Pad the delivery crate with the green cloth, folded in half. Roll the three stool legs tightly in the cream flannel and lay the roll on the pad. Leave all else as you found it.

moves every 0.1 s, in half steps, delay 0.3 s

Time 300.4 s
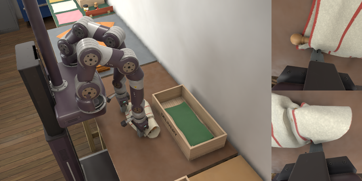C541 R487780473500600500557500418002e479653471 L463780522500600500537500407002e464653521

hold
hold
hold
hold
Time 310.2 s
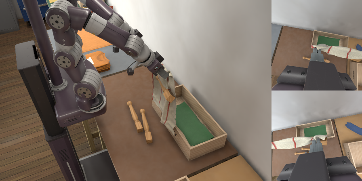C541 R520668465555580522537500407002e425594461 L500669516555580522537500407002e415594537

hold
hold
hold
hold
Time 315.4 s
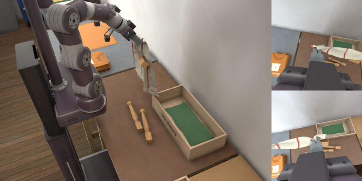C541 R494663521557579522537499407002e431593451 L475663569557579524537501407002e377595543

hold
hold
hold
hold
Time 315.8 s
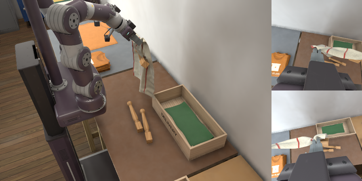C541 R494663521557579522537499407002e431593451 L475663569557579524537501407002e377595543

hold
hold
hold
hold
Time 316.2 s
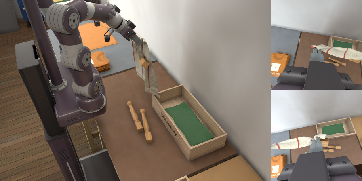C541 R494663521557579522537499407002e431593451 L475663569557579524537501407002e377595543

hold
hold
hold
hold
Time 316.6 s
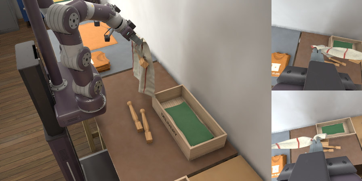C541 R494663521557579522537499407002e431593451 L475663569557579524537501407002e377595543

hold
hold
hold
hold
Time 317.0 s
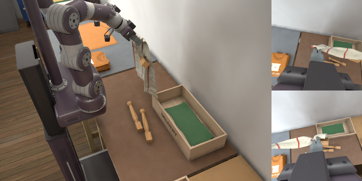C541 R494663521557579522537499407002e431593451 L475663569557579524537501407002e377595543

hold
hold
hold
hold
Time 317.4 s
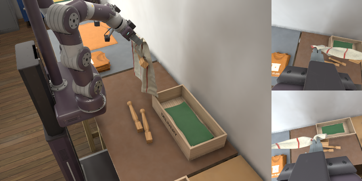C541 R494663521557579522537499407002e431593451 L475663569557579524537501407002e377595543

hold
hold
hold
hold
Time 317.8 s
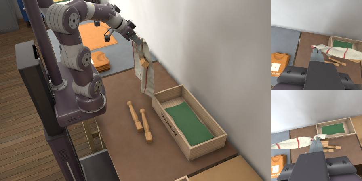C541 R494663521557579522537499407002e431593451 L475663569557579524537501407002e377595543

hold
hold
hold
hold
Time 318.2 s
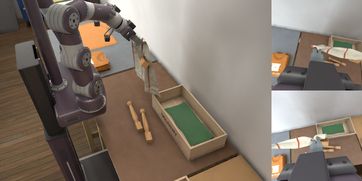C541 R494663521557579522537499407002e431593451 L475663569557579524537501407002e377595543

hold
R501500507500496500500 L499498513499484502500
R502498516501490503500 L498498527498470504500
R502498522501488503500 L498498536499466502500
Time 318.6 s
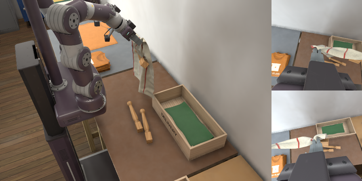C541 R494663521557579522537499407002e431593451 L475663569557579524537501407002e377595543

R498498525499490502500 L495500539499466502500
R493500534499492502500 L490500546499468502500
R488500545499492502500 L485500552499472502500
R482502555499492502500 L480500559499478502500
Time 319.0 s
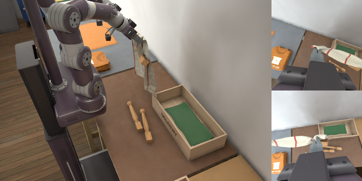C541 R494663526554580526544500410002e432592453 L474663576549580535558500418002e382594544

R479502563501494503500 L479500563499480502500
R479500567501494503500 L479502567499480502500
R479500567499494502500 L479502567499482502500
R480502565501494503500 L477502566502482501500
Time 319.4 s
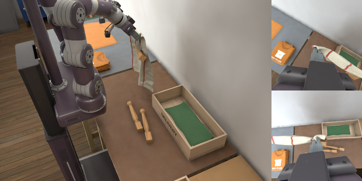C541 R490664537552581528548500412002e436592461 L470664588541581541571500430002e385594542

R480502561502494501500 L477500562502482501500
R485500537 L487498538
hold
R499496497 L496498498502498501500
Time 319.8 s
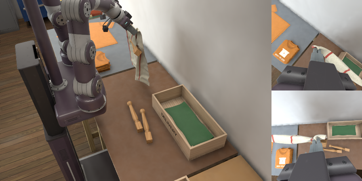C541 R486664552549582529551500414002e439593472 L466664602535582545580500440002e391593541

L498498495
hold
hold
hold
